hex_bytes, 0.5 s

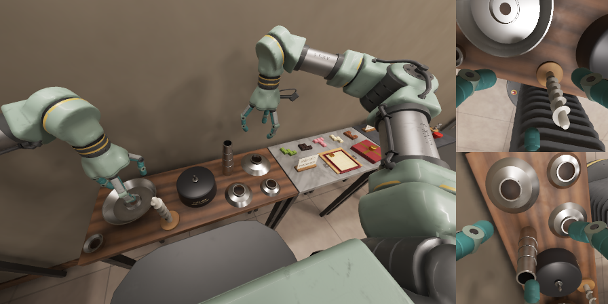R 115 334 443, 0 100 0, -46 0 -89, 83, tips 0 -51 147, 42 24 147, -42 24 147. L -294 391 241, 0 100 0, 46 0 89, 83, tips 0 52 147, 42 -24 147, -42 -24 147. Base. Camera 606, 0 72 69, 100 0 0

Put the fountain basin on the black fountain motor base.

6A07EA8517F380D3867158007FF8007FD809800803809800ACB826B4080C80437570C8007917FA7F68008008007F6800800800800
